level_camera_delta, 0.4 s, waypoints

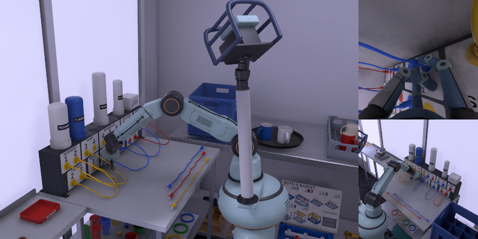R -363 850 1761, -25 71 65, -92 -38 6, 18, tips 0 28 101, 12 0 145, -11 0 144. Base. Camera 889, 1 33 94, 100 -2 0

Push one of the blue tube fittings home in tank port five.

R495499502495500502486t500500500i481498491m518498491 B500500500
